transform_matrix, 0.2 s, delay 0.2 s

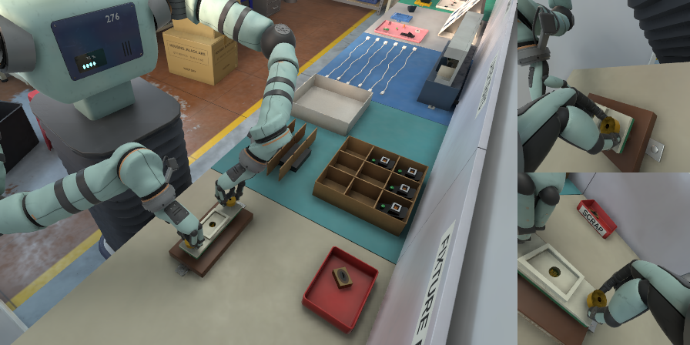R 477 -113 70, -1 0 -100, 100 9 -1, 12, tips 12 22 104, 13 57 106, 6 36 55. L 459 27 70, 1 1 -100, 33 95 1, 11, tips 13 -23 104, 12 -57 105, 6 -37 54. Base. Camera 817 -309 657, -45 55 -71, 75 66 3
right matrix: -0.090 0.996 -0.010 0.477 0.996 0.090 0.005 -0.113 0.005 -0.010 -1.000 0.070; gripper: 0.012; thumb: 0.012 0.022 0.104; index: 0.013 0.057 0.106; middle: 0.006 0.036 0.055
left matrix: -0.945 0.326 0.005 0.459 0.326 0.945 0.010 0.027 -0.002 0.011 -1.000 0.070; gripper: 0.011; thumb: 0.013 -0.023 0.104; index: 0.012 -0.057 0.105; middle: 0.006 -0.037 0.054
base: 0.000 0.000 0.000

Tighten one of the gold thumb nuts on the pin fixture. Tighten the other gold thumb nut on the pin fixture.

right matrix: -0.496 0.868 0.002 0.476 0.868 0.496 0.004 -0.112 0.003 0.003 -1.000 0.071; gripper: 0.017; thumb: 0.012 0.019 0.104; index: 0.014 0.061 0.106; middle: 0.006 0.036 0.056
left matrix: -0.994 -0.106 0.007 0.459 -0.106 0.994 0.006 0.028 -0.007 0.005 -1.000 0.070; gripper: 0.016; thumb: 0.012 -0.019 0.104; index: 0.012 -0.061 0.106; middle: 0.006 -0.037 0.056
